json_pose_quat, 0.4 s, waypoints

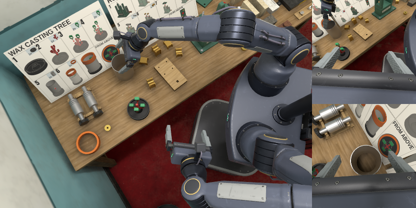R 685 -49 956, 54 25 -81, 42 -91 0, 110. L 348 208 1102, 25 -76 -60, -97 -16 -20, 110. Base. Camera 399 347 1873, 9 -25 -96, -96 -27 -2
{"right": {"position": [0.685, -0.049, 0.956], "rotation": [0.065, -0.928, -0.204, -0.305], "gripper": 0.110}, "left": {"position": [0.348, 0.208, 1.102], "rotation": [0.212, 0.653, -0.612, 0.391], "gripper": 0.110}, "base": [0.000, 0.000, 0.000]}

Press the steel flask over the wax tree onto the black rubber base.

{"right": {"position": [0.685, -0.049, 0.950], "rotation": [0.066, -0.928, -0.203, -0.306]}, "left": {"position": [0.348, 0.208, 1.103], "rotation": [0.212, 0.653, -0.613, 0.392]}}
